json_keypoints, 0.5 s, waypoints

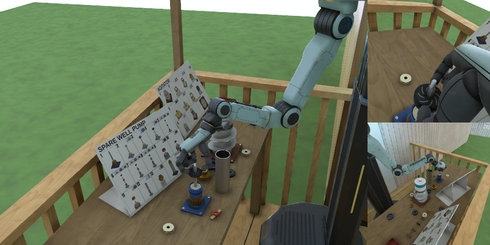R 537 484 161, -15 35 -92, 87 50 5, 28, tips 22 23 130, 22 88 131, 8 54 76, -13 51 67. Base. Camera 261 1517 994, 25 -83 -50, -96 -26 -4
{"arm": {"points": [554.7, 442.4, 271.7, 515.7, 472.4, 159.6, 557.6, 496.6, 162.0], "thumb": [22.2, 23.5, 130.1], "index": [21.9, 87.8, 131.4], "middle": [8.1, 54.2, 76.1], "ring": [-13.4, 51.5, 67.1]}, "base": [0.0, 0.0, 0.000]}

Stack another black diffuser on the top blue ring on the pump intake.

{"arm": {"points": [554.3, 442.3, 215.7, 522.4, 476.3, 103.8, 551.6, 493.1, 105.7], "thumb": [23.1, 32.7, 126.1], "index": [23.9, 77.7, 128.3], "ring": [-13.5, 51.5, 67.1]}}
